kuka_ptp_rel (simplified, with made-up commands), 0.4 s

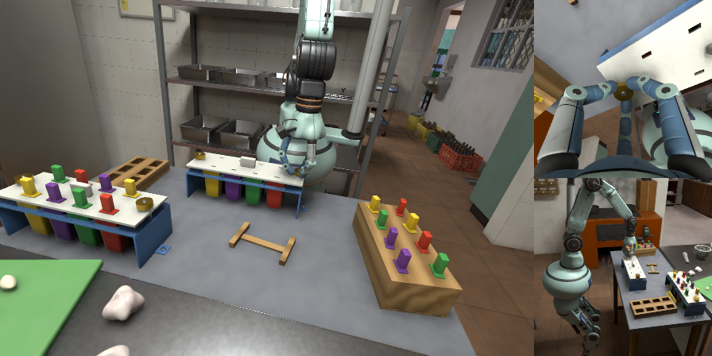R joints -14 10 125 -2 38 160, 352 91 111, 0 1 -100, -81 -58 0, 22, tips 0 -18 145, 18 3 145, -14 14 146. Torso joints 280. Base. Camera 947 177 383, -86 -24 -45, -31 95 8

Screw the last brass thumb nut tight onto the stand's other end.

PTP_REL {A1 -0.07, A2 0.07, A3 -0.04, A4 0.03, A5 -0.11, A6 4.88}
GRIP(6.7)
SET_thumb({thumb_x 0.0, thumb_y -3.7, thumb_z 1.9})
SET_index({index_x 7.8, index_y -2.5, index_z 3.3})
SET_middle({middle_x -4.2, middle_y 3.4, middle_z 3.6})
